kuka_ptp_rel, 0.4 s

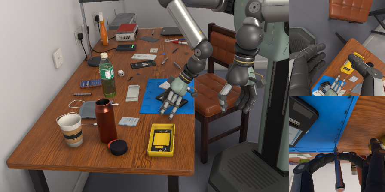R joints 107 3 -128 115 -75 -31 132, 535 -92 45, 60 -21 -77, 32 95 0, 5, tips 0 -13 129, 23 81 144, 0 10 131, -23 81 144. L joints 139 55 -126 125 -76 15 -26, 472 292 216, 18 0 -98, 98 -2 18, 52, tips 0 36 145, 23 -34 146, 0 -34 146, -23 -34 146. Torso joints 630. Base. Camera 1056 971 770, -33 -80 -49, -90 42 -8

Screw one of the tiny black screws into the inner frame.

R: PTP_REL {A1 0.33, A2 0.23, A3 0.23, A4 0.28, A5 -0.14, A6 0.23, A7 -0.06}
R: GRIP(0.0)
L: GRIP(52.3)
